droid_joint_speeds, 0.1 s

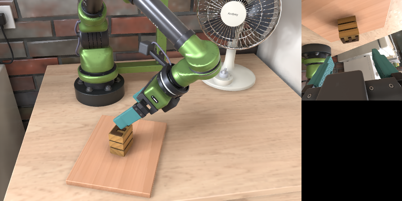R joints -2 36 36 95 -78 126 -55, 320 81 149, -35 -61 -71, 87 -50 0, 94. Camera 866 42 538, -82 13 -56, 15 99 1

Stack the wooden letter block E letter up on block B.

[0.40, -0.44, 0.32, 0.02, 0.56, -0.52, 0.05, 0.00]
